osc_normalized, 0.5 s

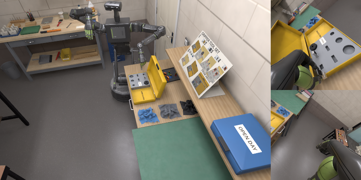R 406 -213 504, 0 0 -100, 100 0 0, 96, tips 15 -12 123, 21 106 124, 4 106 125, -13 107 122, -28 104 102. L 455 258 125, 0 0 -100, -98 -20 0, 6, tips 15 -31 124, 16 -58 126, 7 -45 63, -10 -42 56, -22 -42 51. Base. Camera 2005 266 1397, -68 -4 -73, 0 100 -6

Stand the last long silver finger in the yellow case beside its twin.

[0.000, 0.000, 0.000, 0.000, 0.000, 0.000, -1.00, 0.000, 0.000, 0.000, 0.000, 0.000, 0.000, 0.000, 0.000, 0.000, 0.000, 0.000, 0.000, 0.000, 0.000, 0.000, 0.277, 0.105, -0.145, 0.000, 0.002, -0.015, 1.00, 0.000, 0.000, 0.000, 0.000, 0.000, 0.000, 0.000, 0.000, 0.000, 0.000, 0.000, 0.000, 0.000, 0.000, 0.000, 0.000, 0.000, 0.000]
